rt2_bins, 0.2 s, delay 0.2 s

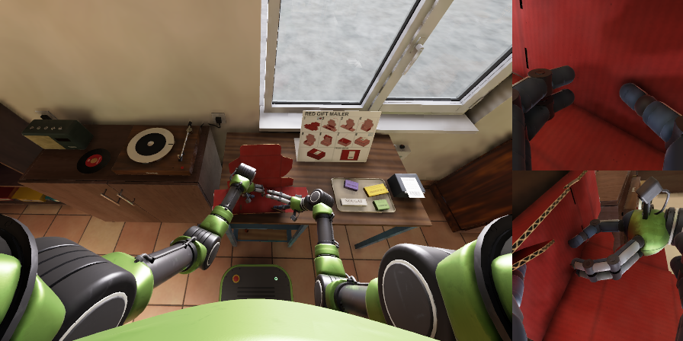R 456 -83 94, 25 92 -29, 7 28 96, 126, tips 0 -75 146, 12 74 147, -12 74 147. L 521 -6 32, 7 -49 -87, -10 86 -50, 40, tips 0 29 145, 12 -28 147, -12 -28 147. Base. Head 0 58. Camera 98 -2 946, 53 0 -85, 0 -100 0

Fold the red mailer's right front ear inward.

0 136 110 130 120 106 144 1 128 128 128 128 128 128 128 128 128 128 128 128 128 128 128 116 128 128 128 128 128 128 128 128 128 128 128 128 128 128
